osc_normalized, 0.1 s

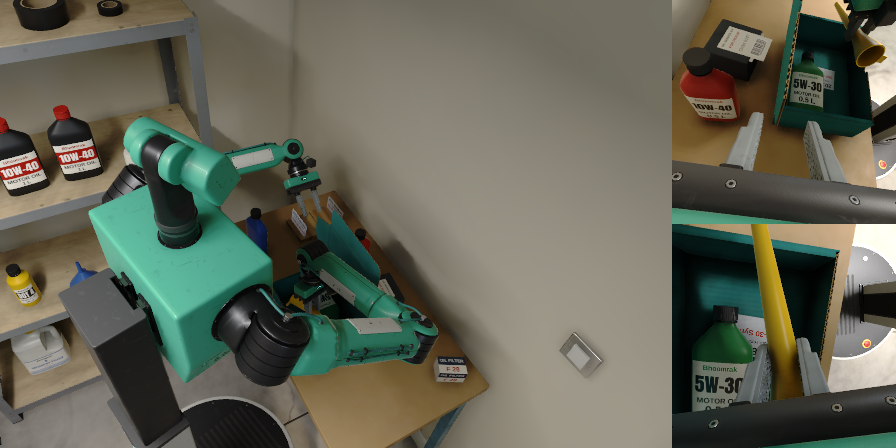R 395 -26 151, -13 -21 -97, -99 -6 14, 25. L 603 222 252, -18 -75 -64, -97 23 1, 40. Base. Camera -199 -615 1406, 51 46 -72, 73 -68 8

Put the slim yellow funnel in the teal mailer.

[0.010, 0.081, -0.016, 0.002, -0.007, -0.116, 0.99, 0.000, 0.000, 0.000, 0.000, 0.000, 0.000, 0.27, 0.000, 0.000, 0.000]
